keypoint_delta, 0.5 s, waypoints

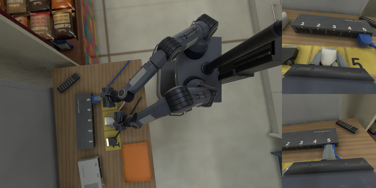R -267 879 36, -85 53 -7, -8 0 100, 0. L -202 937 -101, -81 58 -6, -8 0 100, 47. Camera 954, 0 100 7, 100 0 0

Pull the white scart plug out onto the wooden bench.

R500500500504500448496500551 L500502500498500521502500479
